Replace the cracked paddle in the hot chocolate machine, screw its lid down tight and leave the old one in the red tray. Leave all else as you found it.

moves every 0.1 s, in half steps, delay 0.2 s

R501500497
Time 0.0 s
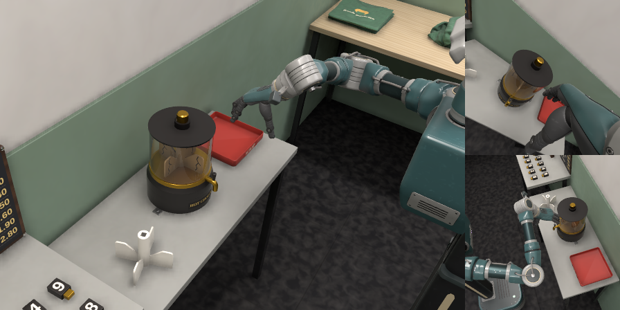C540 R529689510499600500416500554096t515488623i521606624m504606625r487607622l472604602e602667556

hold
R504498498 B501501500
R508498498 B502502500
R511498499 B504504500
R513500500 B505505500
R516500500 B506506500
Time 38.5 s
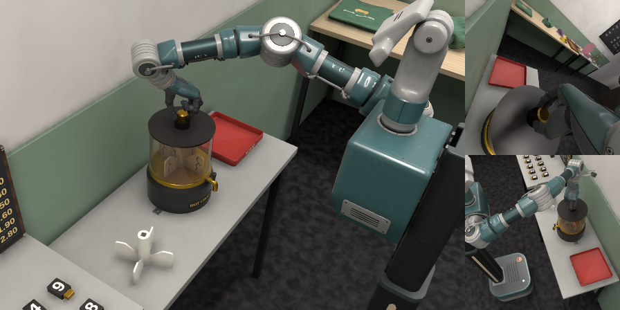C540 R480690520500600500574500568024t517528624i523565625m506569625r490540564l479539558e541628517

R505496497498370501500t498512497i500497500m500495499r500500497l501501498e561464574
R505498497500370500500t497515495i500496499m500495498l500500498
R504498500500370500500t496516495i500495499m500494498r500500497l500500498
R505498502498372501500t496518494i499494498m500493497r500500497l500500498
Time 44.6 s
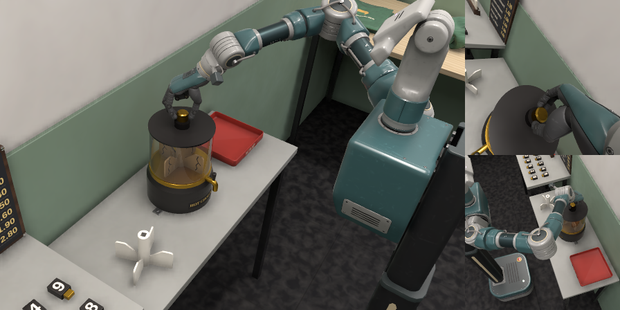C540 R481690520500600500400500507030t518524624i524568625m506570625r490541557l478541552e579626553

R499500498502612499500t499500500r500500502l500499504
R497498499502624499500t499499500i500501500r500500502
R497500499504630498500t499499500m501500500l501499504
R499498498504630498500r500500502
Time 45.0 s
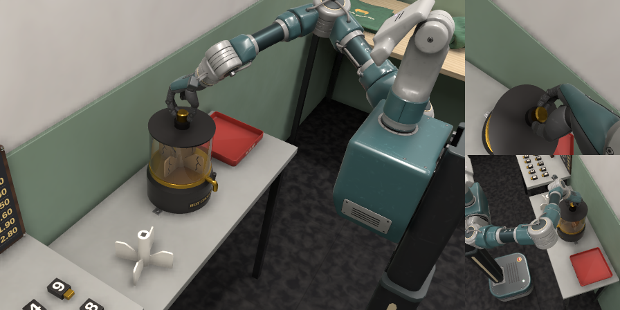C540 R481690519500600499427501568032t517524624i524570625m506571625r490541560l478540555e566621544

R499500498504628498500t499500500r500500502
R499498498504628498500
R501500497501628497500r500500502
R503498496502606499500t500504500i500496500m500495500r500499503l500500502
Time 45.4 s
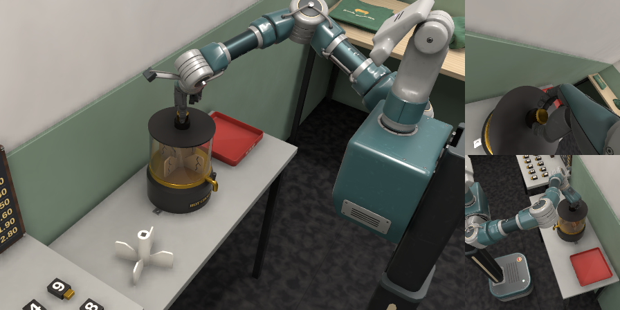C540 R480690520499600500507500600033t516522624i524571625m507571625r490541562l479539558e550624529

R503500496502556499500
R504498498502514499500t500504500i500496500m500495500l500500501
R504498498500496500500t500503500i500496500m500500499
R503500496500492500500t499499500i500496500
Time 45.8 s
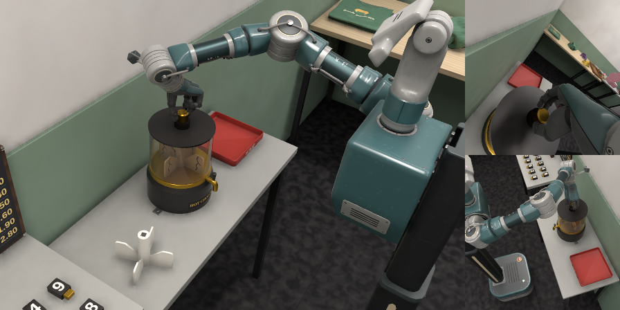C540 R480690520500600500561500579027t515525624i524567625m507568626r490540565l479539560e543629522

R501500497500492500500i500495500m500501500
R501500497500472500500t499499500i500498500
R501500497498428501500t500507499m500498500
R503500496498392501500t501511498i499497499m499496499r500500497l500500497e549458553
